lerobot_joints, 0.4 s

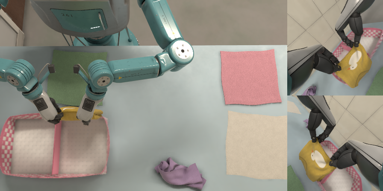R joints 93 32 -71 108 60 -78 56, 542 -48 1000, -1 13 -99, 94 35 4, 0, tips 16 38 125, 20 52 126, 6 52 126. L joints 90 31 -67 108 58 -81 55, 543 52 1000, -1 -13 -99, -94 34 -3, 1, tips 16 -37 125, 21 -54 126, 2 -52 125. Torso joints 241. Base. Camera 725 262 2042, -23 0 -97, -1 100 0
{"right_j1.pos": 93.1, "right_j2.pos": 31.5, "right_j3.pos": -71.3, "right_j4.pos": 108.2, "right_j5.pos": 60.2, "right_j6.pos": -77.8, "right_j7.pos": 56.4, "right_grip.pos": 0, "right_thumb_x.pos": 15.7, "right_thumb_y.pos": 37.8, "right_thumb_z.pos": 125.3, "right_index_x.pos": 20.0, "right_index_y.pos": 52.3, "right_index_z.pos": 125.7, "right_middle_x.pos": 6.2, "right_middle_y.pos": 51.8, "right_middle_z.pos": 126.3, "left_j1.pos": 89.6, "left_j2.pos": 30.8, "left_j3.pos": -66.8, "left_j4.pos": 108.3, "left_j5.pos": 58.5, "left_j6.pos": -81.0, "left_j7.pos": 54.8, "left_grip.pos": 1, "left_thumb_x.pos": 15.9, "left_thumb_y.pos": -36.9, "left_thumb_z.pos": 125.2, "left_index_x.pos": 21.0, "left_index_y.pos": -53.5, "left_index_z.pos": 125.9, "left_middle_x.pos": 2.2, "left_middle_y.pos": -51.7, "left_middle_z.pos": 125.3, "t1.pos": 240.7, "forward.pos": 0.0, "left.pos": 0.0, "turn_left.pos": 0.0}

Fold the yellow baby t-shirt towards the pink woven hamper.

{"right_j1.pos": 92.3, "right_j2.pos": 28.6, "right_j3.pos": -72.9, "right_j4.pos": 97.2, "right_j5.pos": 61.1, "right_j6.pos": -72.9, "right_j7.pos": 49.6, "right_grip.pos": 0, "right_thumb_x.pos": 18.8, "right_thumb_y.pos": 72.3, "right_thumb_z.pos": 108.6, "right_index_x.pos": 19.4, "right_index_y.pos": 30.7, "right_index_z.pos": 115.0, "right_middle_x.pos": 5.0, "right_middle_y.pos": 38.3, "right_middle_z.pos": 118.8, "left_j1.pos": 88.3, "left_j2.pos": 28.0, "left_j3.pos": -67.6, "left_j4.pos": 97.7, "left_j5.pos": 58.1, "left_j6.pos": -76.1, "left_j7.pos": 48.1, "left_grip.pos": 0, "left_thumb_x.pos": 19.5, "left_thumb_y.pos": -71.4, "left_thumb_z.pos": 108.4, "left_index_x.pos": 19.2, "left_index_y.pos": -31.5, "left_index_z.pos": 115.0, "left_middle_x.pos": 4.6, "left_middle_y.pos": -40.8, "left_middle_z.pos": 119.2, "t1.pos": 240.9, "forward.pos": 0.0, "left.pos": 0.0, "turn_left.pos": 0.0}
